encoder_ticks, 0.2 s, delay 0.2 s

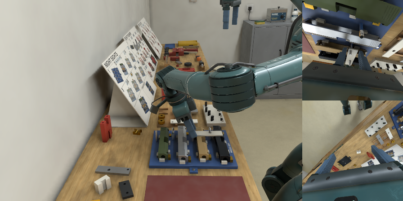R joints 130 33 -100 98 -55 98 -115, 399 -119 342, 0 0 -100, 0 100 0, 110. L joints 83 63 -96 100 -75 88 63, 380 298 50, -34 -18 -92, 47 -88 0, 36. Torso joints 412. Base. Camera 66 1006 510, 51 -76 -41, -84 -54 -6
3531,2421,914,3165,1424,3162,739,110,2997,2770,953,3188,1196,3055,2763,36,412,0,0,2048

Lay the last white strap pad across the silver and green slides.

3531,2422,914,3166,1424,3162,739,110,3016,2775,966,3198,1209,3081,2775,36,412,0,0,2048
